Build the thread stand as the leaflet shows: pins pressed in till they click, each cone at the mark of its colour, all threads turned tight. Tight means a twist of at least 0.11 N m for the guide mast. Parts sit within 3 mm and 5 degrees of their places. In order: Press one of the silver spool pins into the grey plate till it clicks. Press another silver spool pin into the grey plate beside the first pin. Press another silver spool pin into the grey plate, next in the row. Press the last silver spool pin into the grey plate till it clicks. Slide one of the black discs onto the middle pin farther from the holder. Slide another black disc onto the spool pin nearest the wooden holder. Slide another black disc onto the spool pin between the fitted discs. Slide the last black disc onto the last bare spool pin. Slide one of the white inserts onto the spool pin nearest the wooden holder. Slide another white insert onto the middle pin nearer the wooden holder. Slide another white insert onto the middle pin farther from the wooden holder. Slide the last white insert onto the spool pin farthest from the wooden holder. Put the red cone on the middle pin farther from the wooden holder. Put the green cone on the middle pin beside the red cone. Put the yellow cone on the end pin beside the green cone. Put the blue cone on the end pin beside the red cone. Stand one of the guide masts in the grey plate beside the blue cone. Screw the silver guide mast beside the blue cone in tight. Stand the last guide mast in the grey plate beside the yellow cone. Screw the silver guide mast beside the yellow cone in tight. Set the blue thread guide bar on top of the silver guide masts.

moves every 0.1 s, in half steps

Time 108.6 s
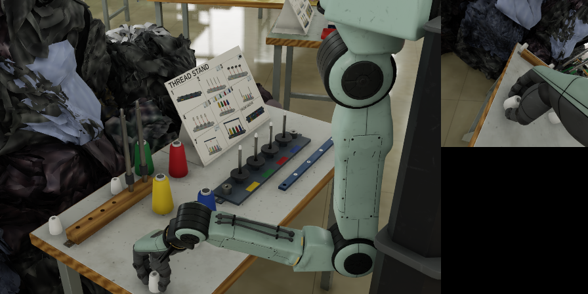C531 R461732479500600500428500570025t520531649i531575650m508574650r487549578e571691458

Rm500496498
R500498500i499494498m500494498r500500497
R501484503r500500497
R502466505r500500497
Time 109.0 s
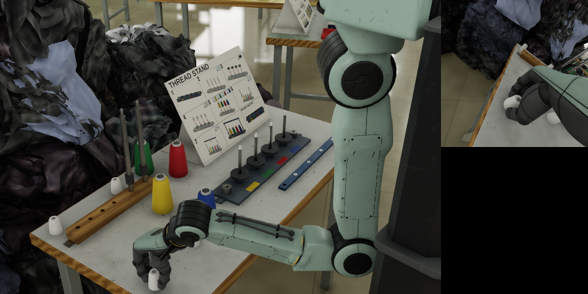C531 R461730479500600500428500570024t520532648i531576650m509574650r487549574e571691458

R512448517r500501497
R526434534r500501497
R539432554501502498500
R547438569r500501497
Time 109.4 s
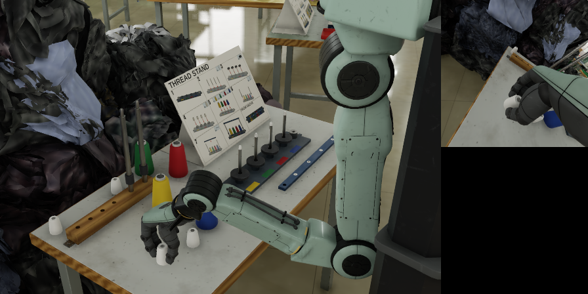C531 R468715488500600500429500570024t520532648i531575650m509574650r487550570e571691457

R550446577
R550452581500502500500
R550460581r500501498
R549466579501502498500
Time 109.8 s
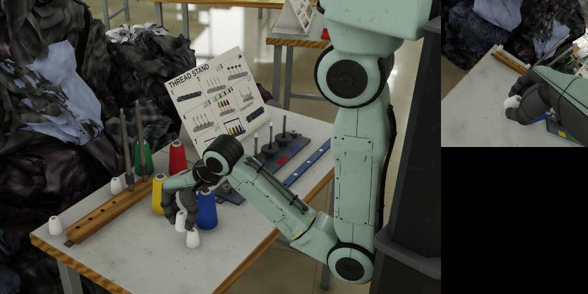C531 R479705505499600499429500571024t520532648i531575650m509574650r487551568e571691453

R548468580
R546470581503504499500
R545472583
R546472586501502498500
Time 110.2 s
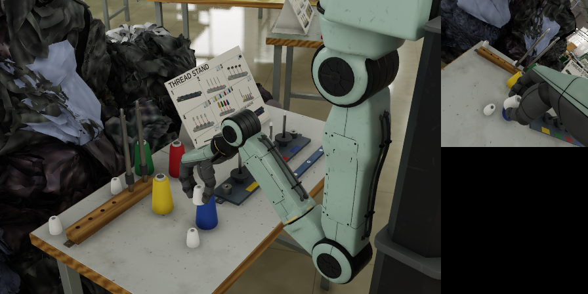C531 R489699523499600500430500572024t520532648i531575650m509574650r487551567e564691454

R547474588501502498500
R548476591501504498500
R549478594
R548478596
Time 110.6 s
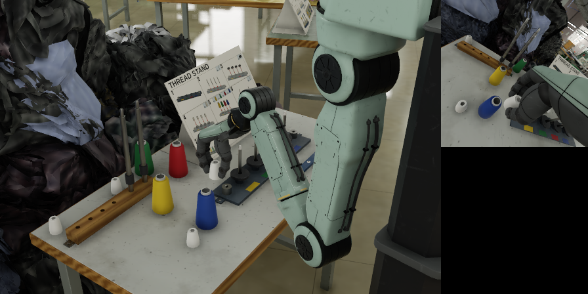C531 R500694544499600499432500573024t520532648i531575650m509574650r487551567e556691465

R545482597501504498500
R543484596
R543486596
R542490597503502499500
